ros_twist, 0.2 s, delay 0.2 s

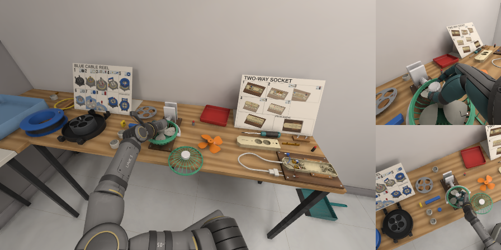R 580 -18 138, 81 -9 -57, -11 -99 0, 13, tips 13 21 104, 14 57 105, 5 38 53. Base. Camera 15 120 601, 68 -35 -64, -46 -89 0

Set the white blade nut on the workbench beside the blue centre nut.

twist: {linear: {x: 0.037, y: 0.218, z: -0.021}, angular: {x: 0.00, y: 0.00, z: -0.01}}
gripper: {position: 0.000}
thumb: {thumb_x: 0.000, thumb_y: 0.000, thumb_z: 0.000}
index: {index_x: 0.000, index_y: 0.000, index_z: 0.000}
middle: {middle_x: 0.000, middle_y: 0.000, middle_z: 0.000}
cmd_vel: {linear: {x: 0.000, y: 0.000}, angular: {z: 0.00}}
